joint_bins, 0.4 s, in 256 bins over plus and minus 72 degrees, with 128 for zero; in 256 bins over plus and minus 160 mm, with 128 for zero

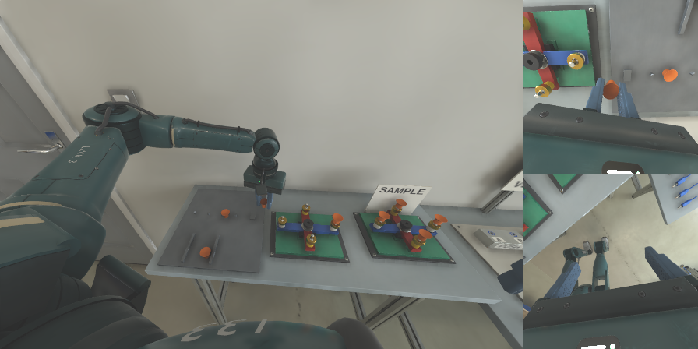R joints 110 71 -85 126 -70 105 -122, 331 -279 258, 0 0 -100, 0 -100 0, 110. L joints 98 44 -106 103 93 -79 -116, 458 189 101, 1 1 -100, -10 100 1, 23. Torso joints 414. Base. Camera 108 36 506, 72 33 -61, 42 -91 0

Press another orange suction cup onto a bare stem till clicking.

128 128 128 128 128 128 128 255 127 98 132 99 135 124 128 47 128 128 128 128
